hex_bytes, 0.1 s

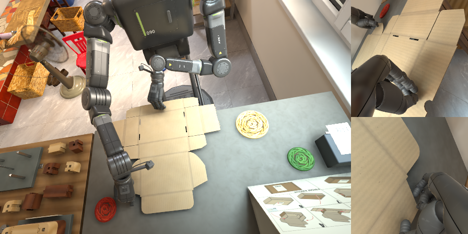R -335 792 100, -33 91 23, 10 28 -96, 29, tips 16 17 107, 16 77 108, 6 43 75, -10 40 66, -21 39 60. L -224 794 502, 13 98 -13, 44 6 90, 0, tips 15 -37 124, 21 -51 126, 4 -51 126, -12 -51 122, -28 -54 109. Base. Camera 802, -15 87 47, 98 17 0

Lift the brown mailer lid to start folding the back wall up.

800800800800800800B2F8008008008008008008008008008008008008008008008047F9807800800800FED7FF7EF800800800800800800800800800800800800800800800800
